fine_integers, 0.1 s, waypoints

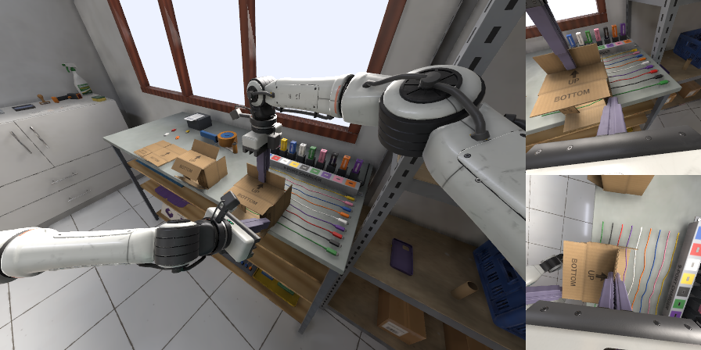R 598 -66 123, 0 0 -100, 76 -65 0, 2. L 459 -51 67, 52 -61 -60, -76 -65 0, 0. Base. Head -7 38. Camera 155 -10 479, 78 -9 -61, -12 -99 0
59766,-6569,12288,28536,13046,-24,208,45945,-5109,6691,22888,-10499,11431,0,0,0,0,-1200,6613

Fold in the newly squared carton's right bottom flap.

59590,-6560,11492,28578,13178,-11,0,51029,-4715,5691,23316,-10094,11549,2,0,3,1,-1161,6605
